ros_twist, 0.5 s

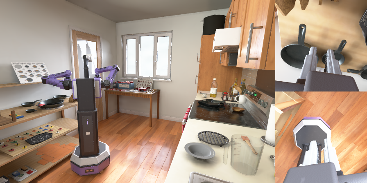R 440 -112 247, 0 0 -100, 19 -98 0, 14. L 436 340 234, 15 22 -97, -83 56 0, 19. Base. Camera -1932 -234 574, 96 -21 -19, -21 -98 0

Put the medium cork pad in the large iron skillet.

right_twist: {linear: {x: 0.001, y: 0.002, z: 0.000}, angular: {x: 0.00, y: 0.00, z: 0.00}}
right_gripper: {position: 0.014}
left_twist: {linear: {x: -0.002, y: 0.000, z: 0.000}, angular: {x: 0.00, y: 0.00, z: 0.00}}
left_gripper: {position: 0.019}
cmd_vel: {linear: {x: 0.034, y: 0.005}, angular: {z: 0.616}}
